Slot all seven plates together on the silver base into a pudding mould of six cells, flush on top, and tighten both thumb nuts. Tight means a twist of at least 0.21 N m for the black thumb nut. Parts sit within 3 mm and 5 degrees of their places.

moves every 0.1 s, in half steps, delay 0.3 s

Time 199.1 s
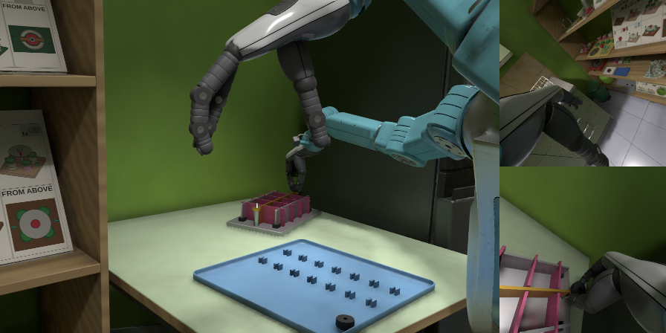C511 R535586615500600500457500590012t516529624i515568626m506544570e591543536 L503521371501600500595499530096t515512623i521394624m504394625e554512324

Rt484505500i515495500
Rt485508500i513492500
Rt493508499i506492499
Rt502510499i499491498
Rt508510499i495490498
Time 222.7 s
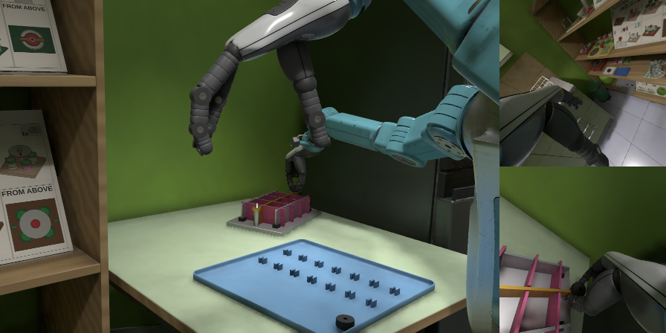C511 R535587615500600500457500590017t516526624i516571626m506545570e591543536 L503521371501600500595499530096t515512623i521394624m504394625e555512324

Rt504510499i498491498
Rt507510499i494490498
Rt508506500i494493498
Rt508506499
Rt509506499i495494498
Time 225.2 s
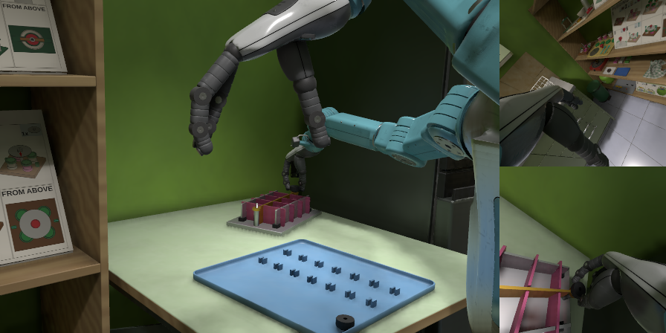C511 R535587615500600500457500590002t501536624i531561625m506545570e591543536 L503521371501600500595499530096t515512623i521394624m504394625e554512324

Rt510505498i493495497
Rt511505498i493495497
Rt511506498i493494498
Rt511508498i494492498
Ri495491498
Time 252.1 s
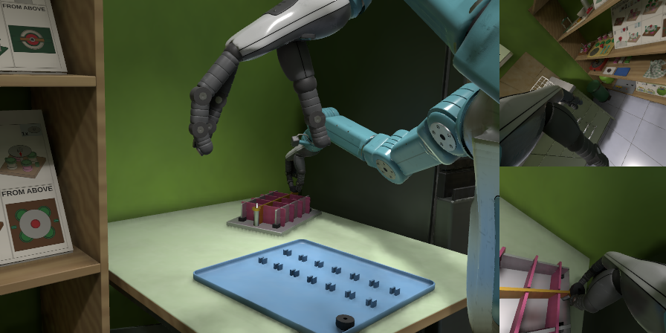C511 R535586615500600500458500591011t515529625i515566626m507544574e584551533 L503521371501600500595499530096t515512623i521394624m504394625e555511324

R500500500500518500500m500500497
R500500500500530500500m500500497
R502500499500534500500t503528489m500500497
R502500499500534500500
R502500499499534498500t506528489m500500497
R504500498499534498500
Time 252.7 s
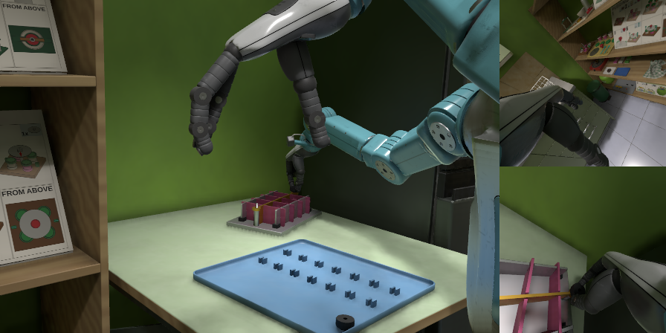C511 R535586615500600500466500594009t515530624i515564625m507544569e583551533 L503521371501600500595499530096t515512623i521394624m504394625e555511324

R504500500500534500500t509528489m500500497
R504500500500530500500
R504500498499522498500t512528489m500501498
R505500498499516498500
R505500498499514498500
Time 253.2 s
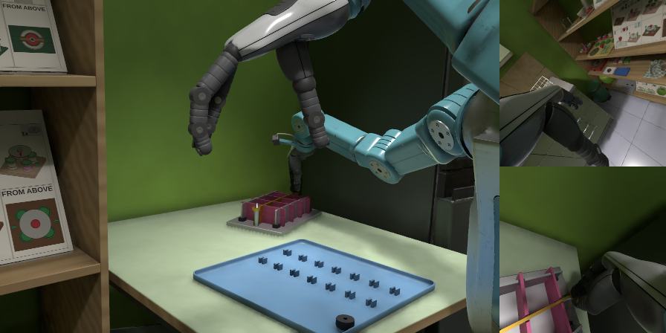C511 R534587615499600500499500600009t509530624i515563625m507544565e579550533 L503521371501600500595499530096t515512623i521394624m504394625e555511324

R500498500500500500500t513528489
hold
Rt514529489i504473489
R500500500500500500500
hold
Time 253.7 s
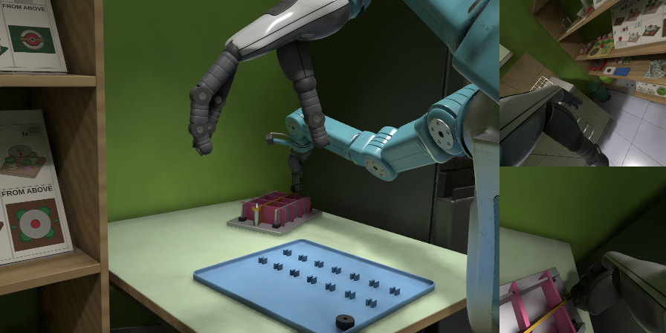C511 R535587615500600500511500599009t509530624i516563625m507545563e577549533 L503521371501600500595499530096t515512623i521394624m504394625e555511324

R498500501t513530488i500473487
hold
hold
Rt514530488i504474489
hold
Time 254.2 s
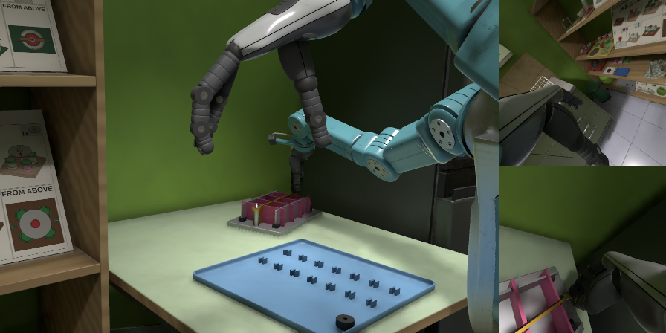C511 R536586615500600500509500600009t512529624i522562626m507545563e578550533 L503521371501600500595499530096t515512623i521394624m504394625e555511324

Rt511523492i503481493
Rt504508498i501493498
Rt500499500i500501500
Rt500499500i500501500
Rt501498500i500501500
Rt501498500i500502500
Rt501494500i500505500m500499502
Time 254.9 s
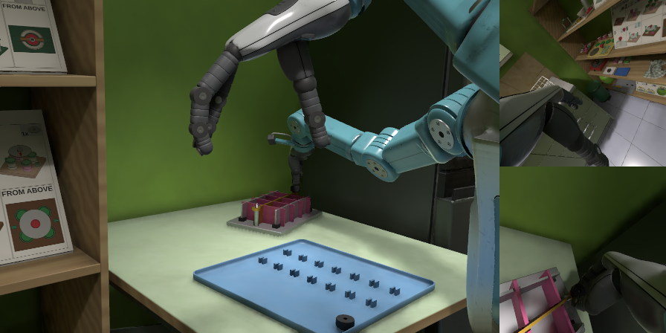C511 R535586615499600500509500600012t511528624i515564625m507545563e578550533 L503521371501600500595499530096t515512623i521394624m504394625e555511324

Rt502494500i500508500m500499505
Rt502496500i500505500m499498507
Rt502499500i500502500m499499507
R500500500500498500500t502501500m499500506
R499500498500492500500
R497500499500482500500
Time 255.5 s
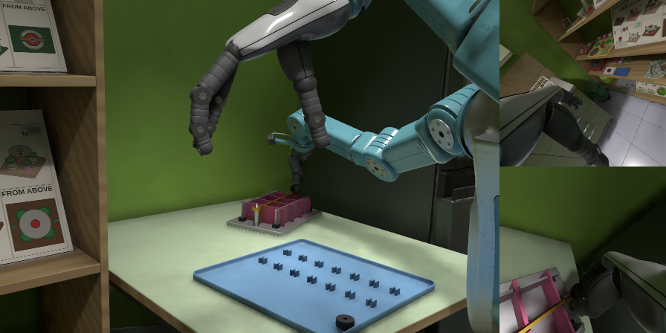C511 R535587615500600500509500600022t513521624i515572625m507543567e578550533 L503521371501600500595499530096t515512623i521394624m504394625e555511324

R499500498500472500500m500500501
R500500500500464500500m500500501
R500500500500468500500
R500500500500476500500
hold
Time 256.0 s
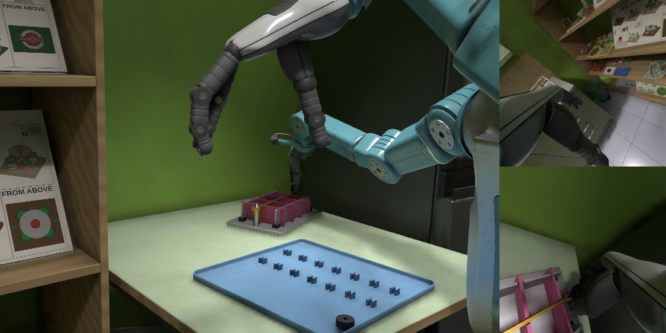C511 R535586615500600500497500600021t515522624i515572625m506543573e580551533 L503521371501600500595499530096t515512623i521394624m504394625e555511324

hold
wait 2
R503502501
hold
R503500501500498500500
hold
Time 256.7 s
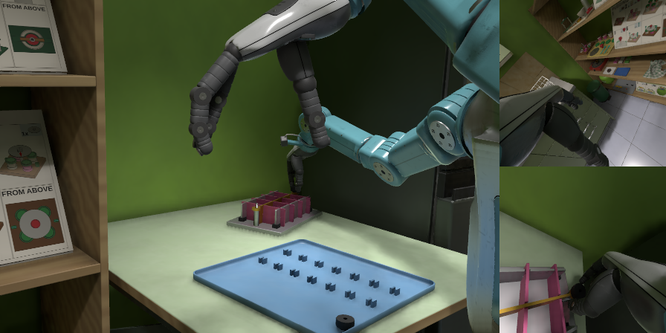C511 R535587615500600500479500598021t515522624i515572625m506543574e582552533 L503521371501600500595499530096t515512623i521394624m504394625e555511324

R500500500
Rt500502500i500497500
Rt500505500i500495500
Ri500495500
Rt500504500i500495500
Rt500504500i500495500
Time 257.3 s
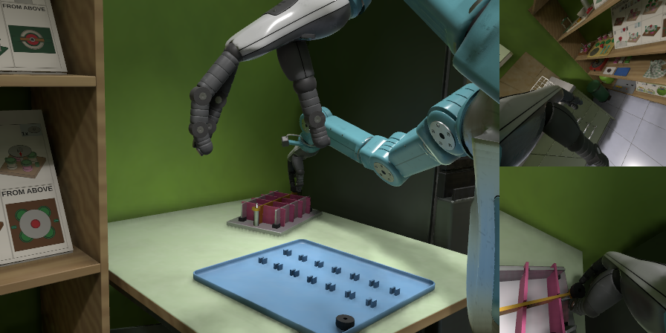C511 R535587615500600500478500598020t515523624i515571625m506543574e582552533 L503521371501600500595499530096t515512623i521394624m504394625e555511324

Rt500504500i500495500
Rt500499500
Rt501510498i501489497m500500499
Rt502521493i503479492m500500497
Rt503530489i505472488
R500500500500502500500m500500497
R500500500500508500500t502529489i505472488m500500497
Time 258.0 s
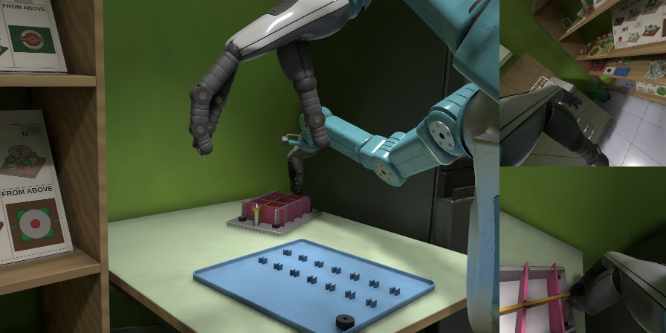C511 R535587615500600500478500598011t515528624i515564626m506543573e582552533 L503521371501600500595499530096t515512623i521394624m504394625e555511324

R500500500500514500500m500500497
R500500500500518500500t503529489m500500497
R500500500500520500500
R500500500500518500500m500500497
R500500500500518500500
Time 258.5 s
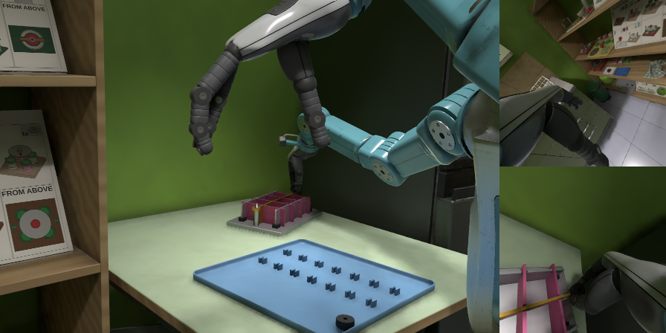C511 R535587615500600500486500599009t515529624i517563625m506543568e582552533 L503521371501600500595499530096t515512623i521394624m504394625e555511324

R500500500500518500500t506529489m500500497
R500500500500518500500
R500500500500520500500
R500500500500520500500t508529489m500501499
R500500500499518498500
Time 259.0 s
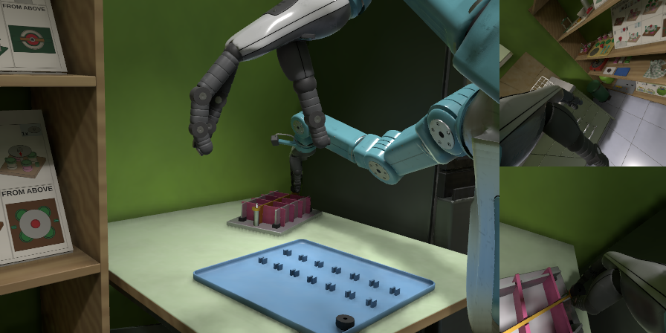C511 R535587615500600500503500600009t512529624i518563625m506543564e579551533 L503521371501600500595499530096t515512623i521394624m504394625e555511324

R502500499499518498500t510529489m500501499
R502500499500520500500
R502500499498520501500t512529489
R502500499500514500500
R500500500500494500500t515529489
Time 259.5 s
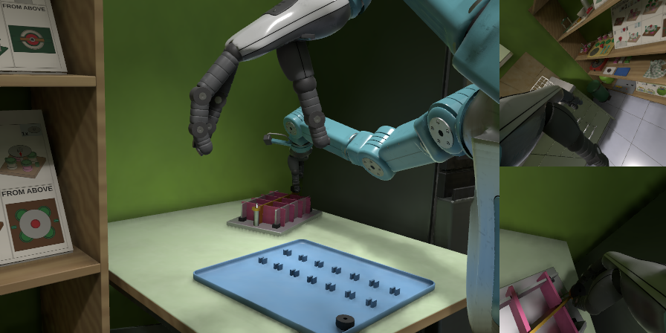C511 R535587615500600500518500598009t510530624i519563625m506544563e575549533 L503521371501600500595499530096t515512623i521394624m504394625e555511324

R500500500500490500500
hold
Rt515530488
hold
R500500500500504500500
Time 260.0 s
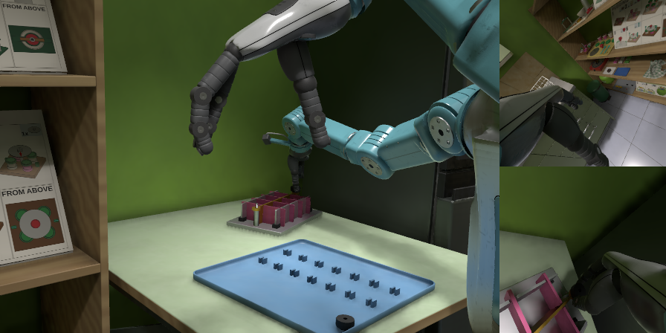C511 R535587615499600500522500597009t510529624i519562625m506545563e575548533 L503521371501600500595499530096t515512623i521394624m504394625e555511324

R500500500500508500500t517530488
R500500500500512500500
R500500500500512500500
R500498500500512500500
Rt518530487
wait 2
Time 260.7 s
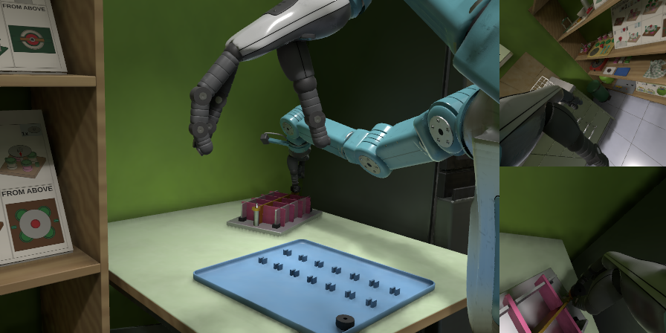C511 R535587615499600500528500596009t510529624i519562625m506545563e573547533 L503521371501600500595499530096t515512623i521394624m504394625e555511324

R500500500t512519494i500481493
Rt501503499i499497499
Rt499499500i500501500
Rt500499500i501502500
Rt501499500i501502500
Rt501498500i501502500
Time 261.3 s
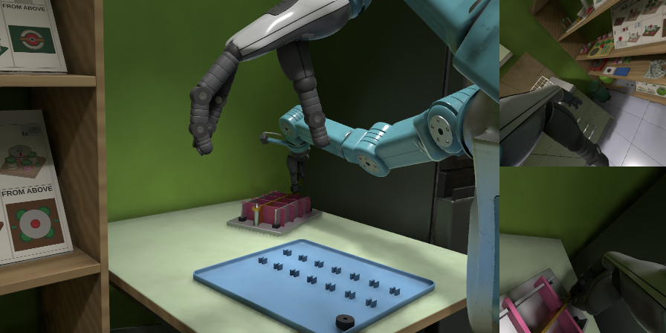C511 R535587615499600500531500595010t511528624i518563625m506545563e573547533 L503521371501600500595499530096t515512623i521394624m504394625e555511324

Rt502492500i499508500m500499503
Rt503492500i497508500m500499507
Rt503495500i497505500m500498507
Ri497502500m500500506
R500496500t502501501m500500505
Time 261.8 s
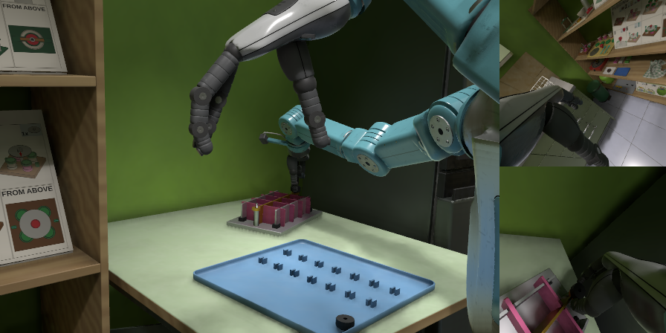C511 R535587615499600500531500595019t512522624i519570626m506544564e572547533 L503521371501600500595499530096t515512623i521394624m504394625e555511324

R500484500m500501504
R500470500t501501500
R500454500
R500450500
R500458500
